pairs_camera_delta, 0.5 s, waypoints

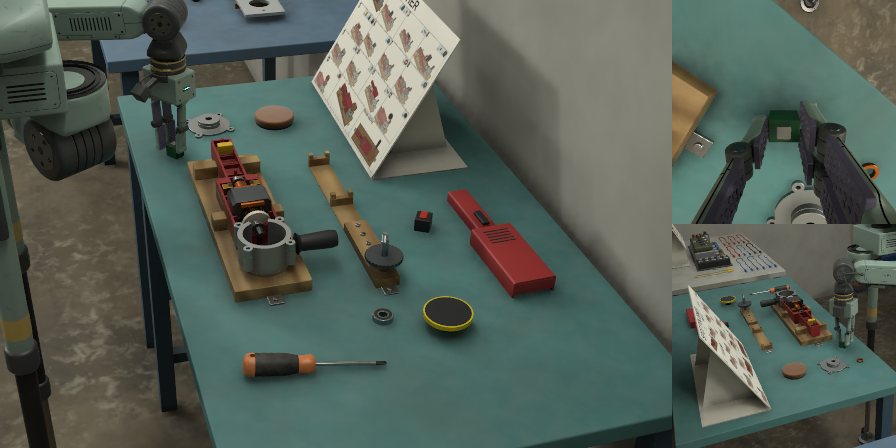R -306 -158 1930, -3 83 55, -80 -35 49, 26. Base. Camera 974, 3 -83 -55

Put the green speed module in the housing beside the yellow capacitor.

position x=+39 y=-41 z=-69 rotation rx=+0.7 ry=-14.5 rz=-9.7 grip=-12
